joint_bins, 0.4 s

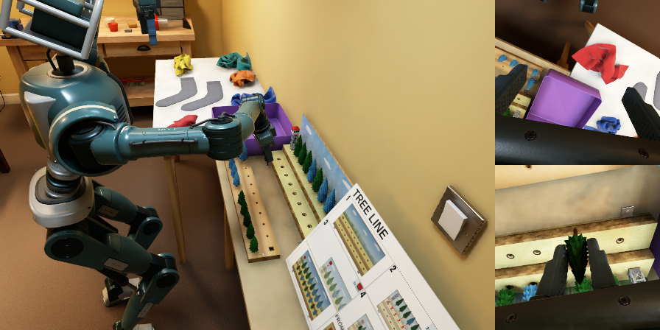R joints 99 32 -107 89 -99 71 -112, 570 -162 85, 30 -5 -95, 16 99 0, 23. L joints 155 31 -99 99 149 -106 72, 269 103 446, 0 0 -100, 0 100 0, 110. Torso joints 331. Base. Camera 86 -974 758, 35 71 -61, 90 -42 3

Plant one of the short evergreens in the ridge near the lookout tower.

112 76 137 40 140 123 88 48 128 128 128 128 128 128 128 255 128 128 128 128
